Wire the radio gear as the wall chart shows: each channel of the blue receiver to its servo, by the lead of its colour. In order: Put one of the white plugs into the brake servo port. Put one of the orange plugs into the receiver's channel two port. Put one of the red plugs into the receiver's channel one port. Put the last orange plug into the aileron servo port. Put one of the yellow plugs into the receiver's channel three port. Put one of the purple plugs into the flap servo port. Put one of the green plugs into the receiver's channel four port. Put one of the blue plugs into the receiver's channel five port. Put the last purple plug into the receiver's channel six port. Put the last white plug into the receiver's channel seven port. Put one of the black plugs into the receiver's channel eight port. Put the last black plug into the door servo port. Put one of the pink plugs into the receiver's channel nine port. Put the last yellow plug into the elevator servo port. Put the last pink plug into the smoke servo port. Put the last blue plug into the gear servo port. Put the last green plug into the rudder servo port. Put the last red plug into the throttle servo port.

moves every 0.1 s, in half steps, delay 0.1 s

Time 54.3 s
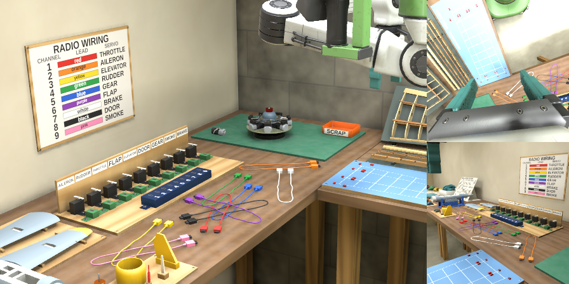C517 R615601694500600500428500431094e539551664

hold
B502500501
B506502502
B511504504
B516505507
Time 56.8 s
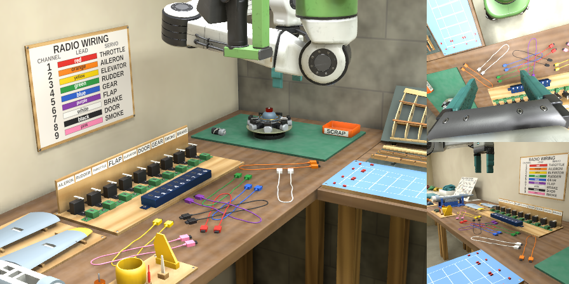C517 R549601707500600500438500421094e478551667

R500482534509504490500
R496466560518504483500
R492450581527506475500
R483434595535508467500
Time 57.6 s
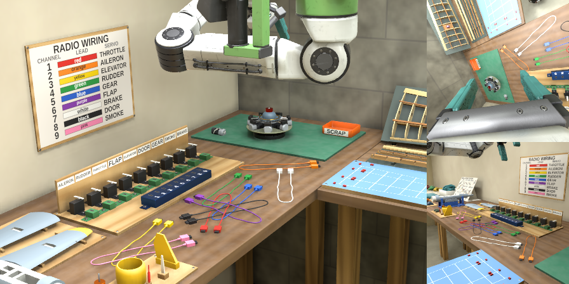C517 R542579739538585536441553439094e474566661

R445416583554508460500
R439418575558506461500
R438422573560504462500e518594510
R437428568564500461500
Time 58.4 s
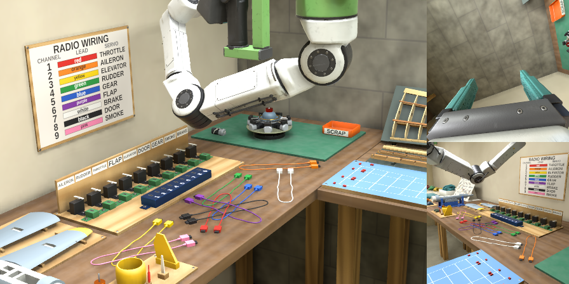C517 R515547770565498576485598516094e484605667

R447466555561468458500e591592551
R451474550555462458500
R455480543547458456500
R460484534539454456500
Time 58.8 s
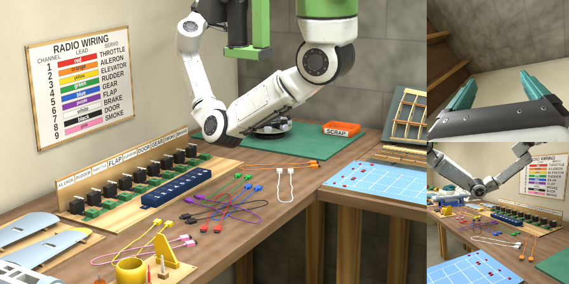C517 R503540781538449577504584554094e503624678

R466488523531454455500
R472492510519458458500
R479498502511464464500
R479496493511468466500
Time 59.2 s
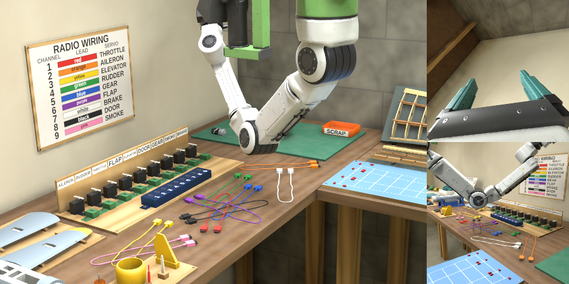C517 R495539785491429570507569572094e532635691

R480500490507470464500
R480502483501470463500
R477502474500468460500
R474510461496468453500e638462547
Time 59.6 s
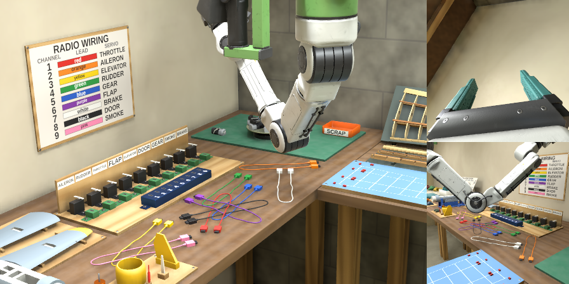C517 R490539783462433564508566575094e549635698

R470524449492468445500e629456538
R464536434489470440500e597460526
R463548424486474437500e567464519
R464556413486478437500e549466517
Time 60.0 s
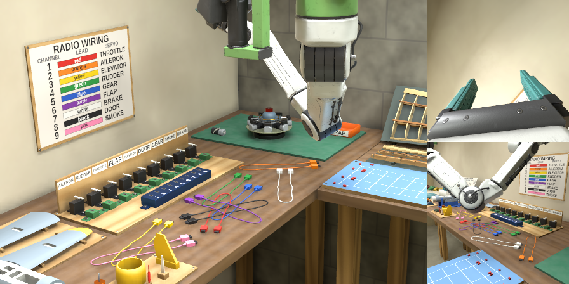C517 R483546771427460555518567572094e573628705

R466566406483482438500e538464520
R468576400483484440500e529462522
R474582396485486441500
R479588391487490441500
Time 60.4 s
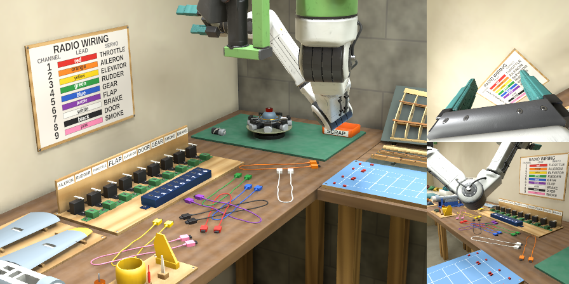C517 R475564748412509546541562567094e582620710

R484592388489490442500
R491594386490492445500
R502596385492492445500
R512594387494492446500e478454529
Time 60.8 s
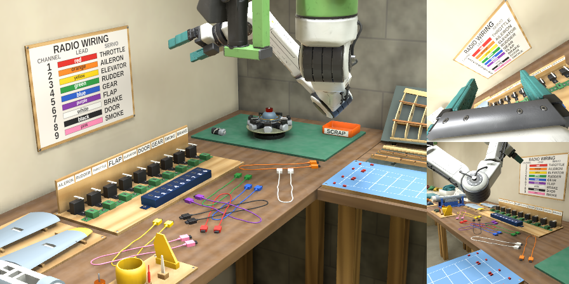C517 R473582727419543540558548566094e582614713

R522592388496492446500e468450530
R533588387500492446500e464432535
R543580394502494446500e466394544
R551566409505494451500e466370542
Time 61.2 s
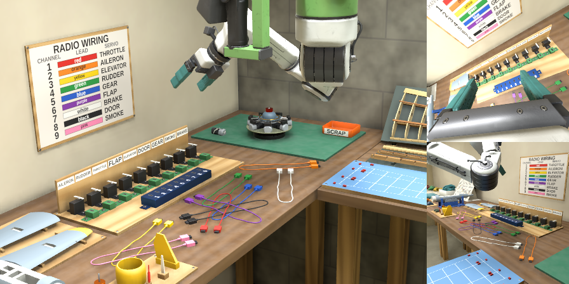C517 R479602702440572536569524569094e576603720

R549550429506494460500e463374531
R538532451505496470500e466398521
R525516472503498482500e473428506
R510506486
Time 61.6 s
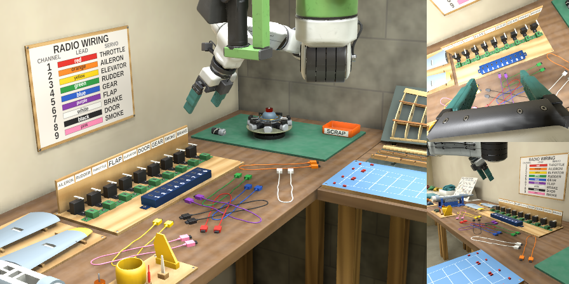C517 R488612689459583538570502571094e568578726

R502502494499500497500
hold
R500498500
hold
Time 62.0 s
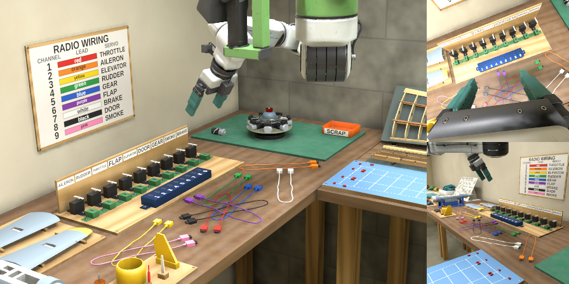C517 R489612688461584538570500571094e566574727

hold
hold
R506506506499494497460e529488503
R516516515497486495460e559490497
R531526528494474492460e602516488
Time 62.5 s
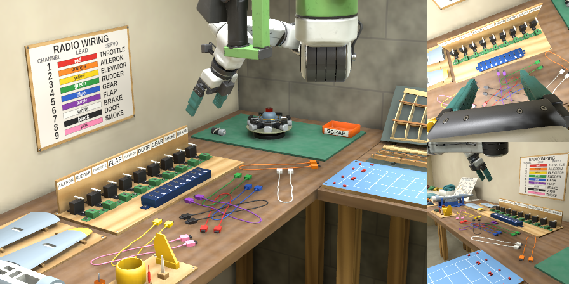C517 R489613689461584537569500572094e569573727

R541536538489462488500
R550542547488452484460
R555546553489444480460
R555548553491440476460
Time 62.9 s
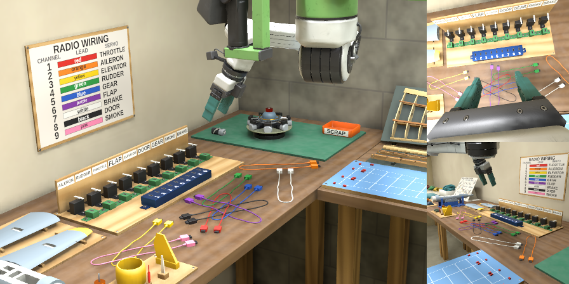C517 R498620697461590521548500588068e593578721

R553548552493438477500
R550546549497436476500
R550544547501436475500
R548542546504436474500
